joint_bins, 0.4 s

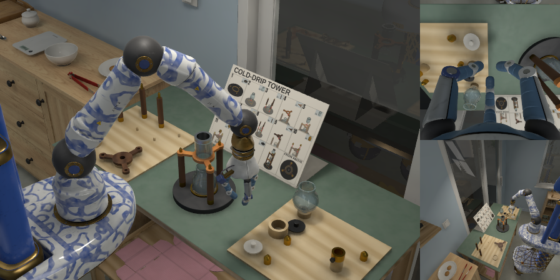R joints 35 30 -3 107 3 42 -100, 415 -274 166, 1 0 -100, 50 87 1, 27, tips 0 -22 147, 18 11 146, -19 11 146. Torso joints 579. Base. Camera -562 -1105 1256, 59 57 -57, 69 -72 -1

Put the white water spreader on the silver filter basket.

152 165 131 112 130 109 105 54 128 128 128 128 128 128 128 128 128 128 128 128 128
